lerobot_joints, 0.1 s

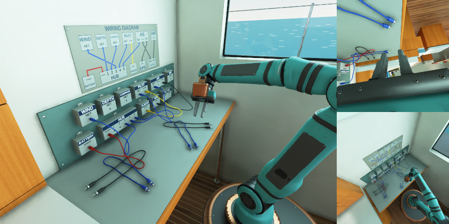R joints 27 -22 123 38 104 -121, 373 -10 149, -6 71 -70, -100 -8 0, 24. Camera 107 696 531, 47 -76 -44, -86 -51 -4
{"j1.pos": 27.3, "j2.pos": -22.1, "j3.pos": 123.2, "j4.pos": 38.2, "j5.pos": 103.5, "j6.pos": -121.0, "grip.pos": 22}

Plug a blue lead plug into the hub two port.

{"j1.pos": 21.1, "j2.pos": -17.4, "j3.pos": 122.8, "j4.pos": 32.5, "j5.pos": 106.3, "j6.pos": -132.9, "grip.pos": 22}
